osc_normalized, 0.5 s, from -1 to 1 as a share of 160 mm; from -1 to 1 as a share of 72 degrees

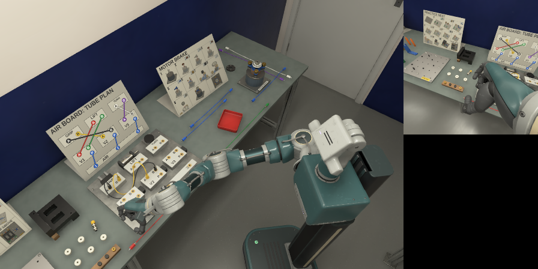R 730 50 1086, 35 35 -87, 70 -71 0, 29, tips 15 16 107, 16 78 108, 6 43 74, -10 40 66, -21 39 60. Base. Camera 532 471 2100, -7 -61 -79, -99 12 0

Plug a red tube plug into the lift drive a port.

[-0.008, -0.003, -0.749, 0.000, 0.000, 0.000, 0.38, 0.000, 0.000, 0.000, 0.000, 0.000, 0.000, 0.000, 0.000, 0.000, 0.000, 0.000, 0.000, 0.000, 0.000, 0.000, 0.000, 0.000, 0.000]
